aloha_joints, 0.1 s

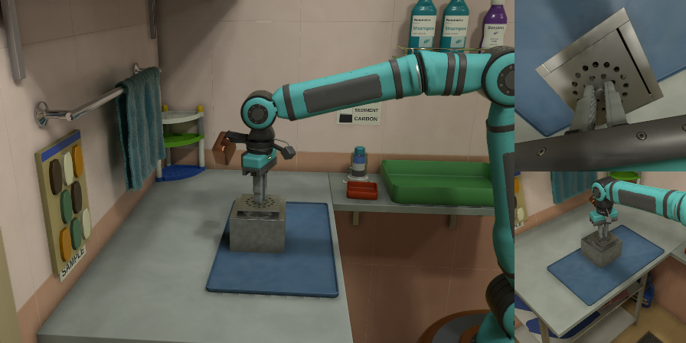R joints 2 8 96 0 76 17, 733 -25 125, 0 0 -100, 32 95 0, 13. Camera 642 1144 607, 8 -94 -33, -100 -8 0
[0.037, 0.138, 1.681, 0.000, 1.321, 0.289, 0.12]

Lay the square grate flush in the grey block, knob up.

[0.034, 0.141, 1.680, 0.002, 1.317, 0.295, 0.00]
